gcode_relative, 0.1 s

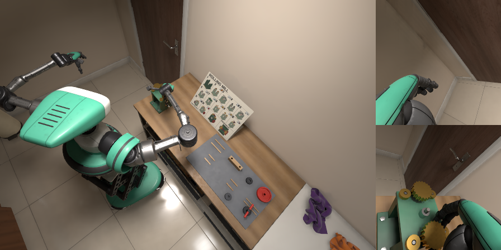R 533 -86 167, 0 0 -100, 89 45 0, 42, tips 12 17 124, 25 75 125, 6 73 125, -10 43 56, -22 41 51. L 384 485 258, 18 11 -98, -85 -48 -21, 96, tips 15 12 123, 21 -106 124, 4 -106 125, -13 -107 122, -28 -104 102. Base. Camera -92 -537 1187, 43 17 -88, 50 -86 7

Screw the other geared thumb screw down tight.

T1 G91 G1 X0.0 Y0.0 Z0.0 A-0.2 B0.0 C-6.7 S24.8
T1 M100 (thumb) 1.2 0.1 -0.1
T1 M100 (index) -0.6 -1.4 -0.2
T1 M100 (middle) 0.1 0.8 1.3
M100 (base) 0.1 -0.2 0.0
